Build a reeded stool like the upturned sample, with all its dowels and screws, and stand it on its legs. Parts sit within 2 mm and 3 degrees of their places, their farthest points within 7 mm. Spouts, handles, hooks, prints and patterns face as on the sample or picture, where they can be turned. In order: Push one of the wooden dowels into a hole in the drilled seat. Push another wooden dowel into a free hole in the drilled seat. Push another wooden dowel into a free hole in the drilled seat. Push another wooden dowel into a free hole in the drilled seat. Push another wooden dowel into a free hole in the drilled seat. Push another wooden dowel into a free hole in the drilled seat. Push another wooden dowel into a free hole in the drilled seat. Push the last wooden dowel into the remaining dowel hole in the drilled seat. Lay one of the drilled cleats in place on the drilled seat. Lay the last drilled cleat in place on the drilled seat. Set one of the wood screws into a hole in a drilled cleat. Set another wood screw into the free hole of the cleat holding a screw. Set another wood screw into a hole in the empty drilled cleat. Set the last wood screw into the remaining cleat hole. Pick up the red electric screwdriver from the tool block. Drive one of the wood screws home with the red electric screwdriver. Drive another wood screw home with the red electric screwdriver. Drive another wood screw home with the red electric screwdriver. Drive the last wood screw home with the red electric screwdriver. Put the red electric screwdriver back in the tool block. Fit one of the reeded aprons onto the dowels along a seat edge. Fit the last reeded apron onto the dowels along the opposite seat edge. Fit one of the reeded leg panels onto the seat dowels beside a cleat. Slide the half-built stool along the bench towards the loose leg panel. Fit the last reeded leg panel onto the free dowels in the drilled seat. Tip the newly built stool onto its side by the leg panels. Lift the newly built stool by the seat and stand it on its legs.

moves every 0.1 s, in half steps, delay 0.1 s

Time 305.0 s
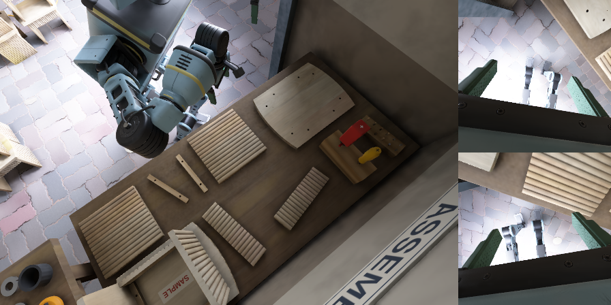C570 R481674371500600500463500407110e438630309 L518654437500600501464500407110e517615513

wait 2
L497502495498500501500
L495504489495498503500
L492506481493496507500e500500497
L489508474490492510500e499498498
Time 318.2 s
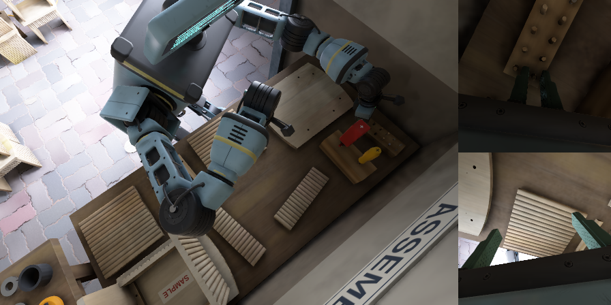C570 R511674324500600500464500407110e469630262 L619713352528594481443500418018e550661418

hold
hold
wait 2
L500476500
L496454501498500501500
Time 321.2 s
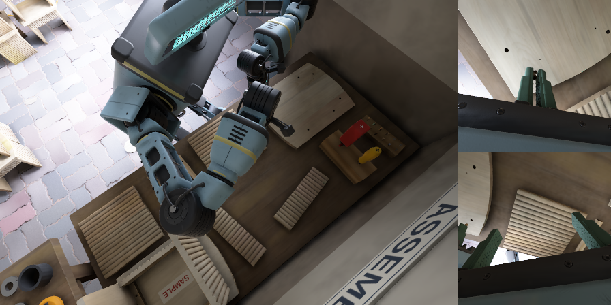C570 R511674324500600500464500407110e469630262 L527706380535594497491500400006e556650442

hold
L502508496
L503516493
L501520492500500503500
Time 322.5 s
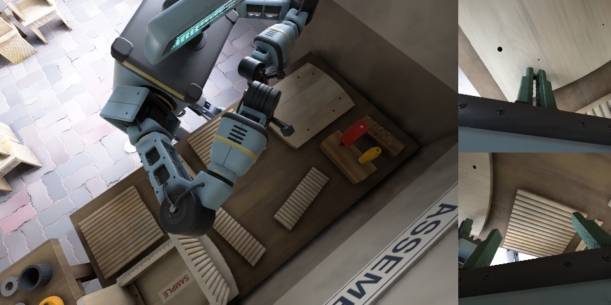C570 R511674324500600500464500407110e469630262 L527712379534594498492500400006e556654441

hold
hold
L500496500500500500510
L500496500500500500507
hold
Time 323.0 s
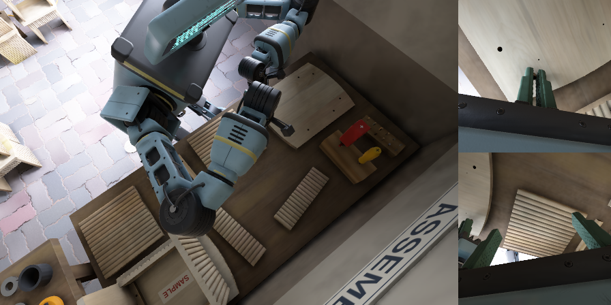C570 R511674324500600500464500407110e469630262 L527712379534594497492500400016e556654441

hold
L500496500
L500488500
L500482500
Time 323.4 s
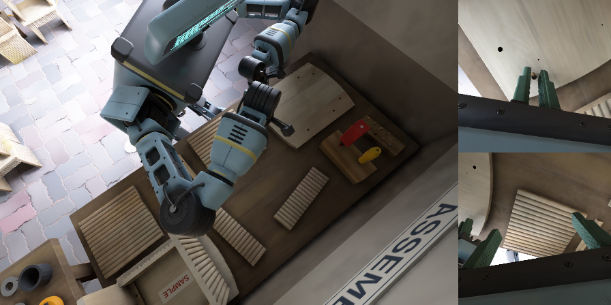C570 R511674324500600500464500407110e469630262 L527711379534594497492500400013e556653441

L500482500
L500486500
hold
hold
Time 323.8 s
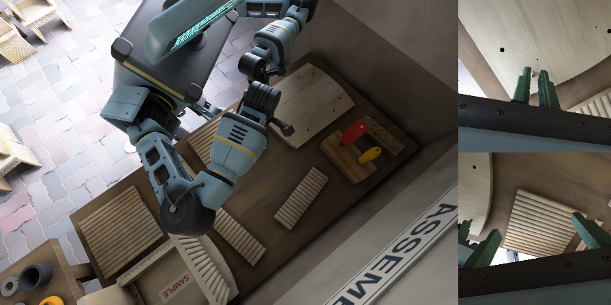C570 R511674324500600500464500407110e469630262 L527708379534594497492500400013e556652441

L500500500500500500487
hold
hold
hold
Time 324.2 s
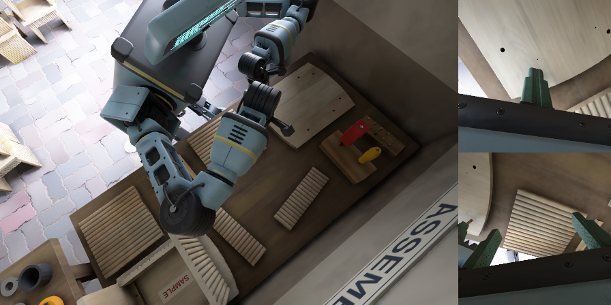C570 R511674324500600500464500407110e469630262 L527708379534594497492500400000e556652441

L500502500
L500510500
L500518500
L500522500
L500522500e501508502
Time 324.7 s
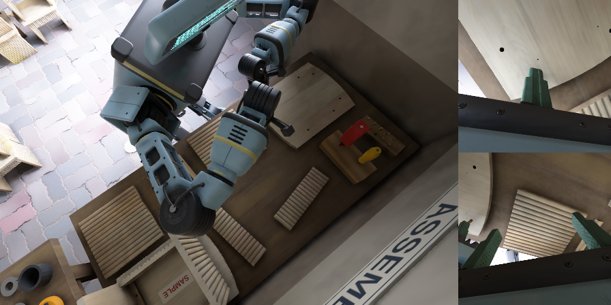C570 R511674324500600500464500407110e469630262 L527710379534594497492500400000e556653441

L500528500e501512502
L500530500e501516502
Le500512500
hold
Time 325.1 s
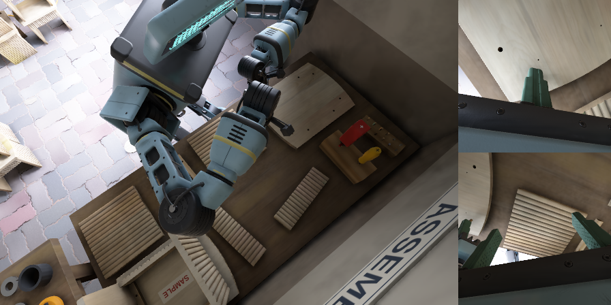C570 R511674324500600500464500407110e469630262 L527711379535594497492500400000e556653441

hold
hold
L500530500
L500536500
hold
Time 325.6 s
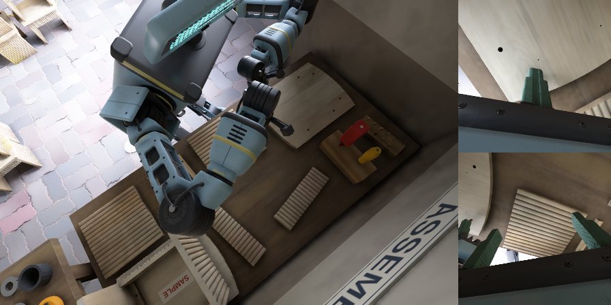C570 R511674324500600500464500407110e469630262 L527711379535593497492500400000e556653441

hold
L500514500
L504492499501502504518
L534472493500504503500
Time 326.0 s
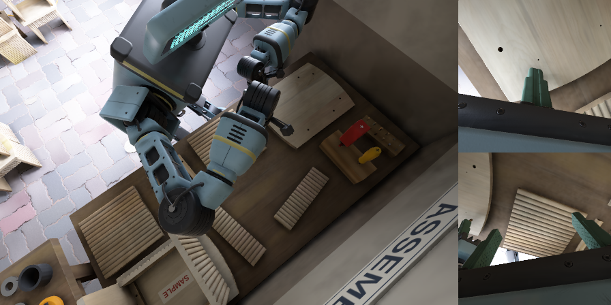C570 R511674324500600500464500407110e469630262 L527711379534594497492500400000e556653441

L566460486497506500500
L588464480496508498500e500472539
L602472478499510498500
L606474477499512498500
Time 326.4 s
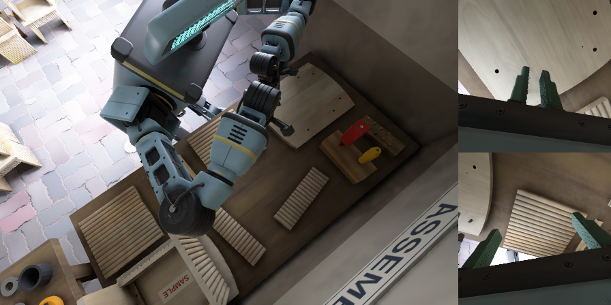C570 R511674324500600500464500407110e469630262 L542704375534594494487499401018e556648449

L604476478499512498500
L605476480502512499500e499488506
L604478478506512501500e499484488
L604482478511514502500e499486471
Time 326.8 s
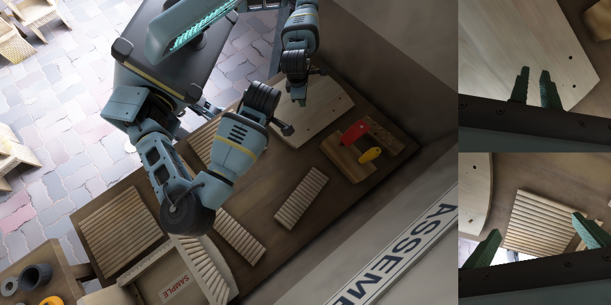C570 R511674324500600500464500407110e469630262 L565699370533594493478500402018e556646450

L604492481517516503500e499492457
L603508484514520502500e499500454
L602522482510522503500
L603526479503522500500
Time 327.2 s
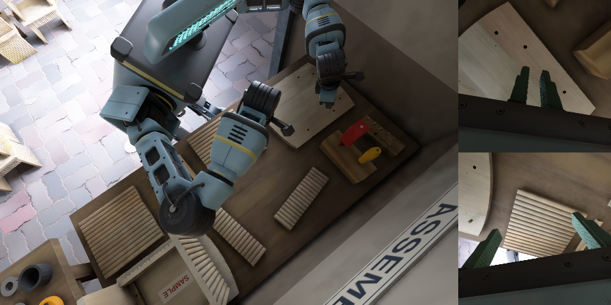C570 R511674324500600500464500407110e469630262 L588699366530595498466509406018e555646441

L599524477496522498500
L591520480492520499500
L584518480489518498500
L577514480489514498500
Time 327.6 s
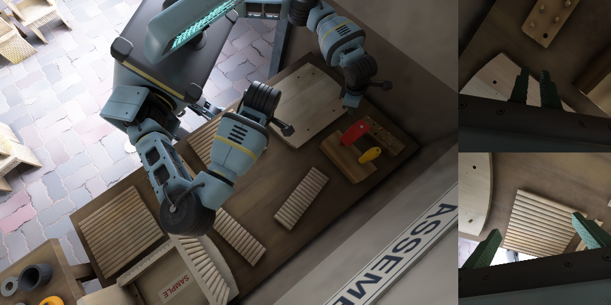C570 R511674324500600500464500407110e469630262 L609703361528595490452505413018e554651432

L568512482492512499500
L557510484493510497500
L542510487493508497500
L521508492
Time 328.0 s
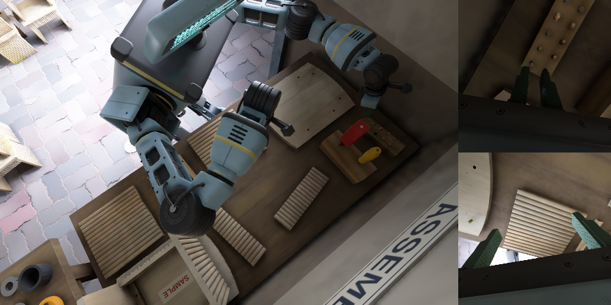C570 R511674324500600500464500407110e469630262 L623705358528594482444500417018e550653419

L507504495499502498500
hold
hold
L499518498
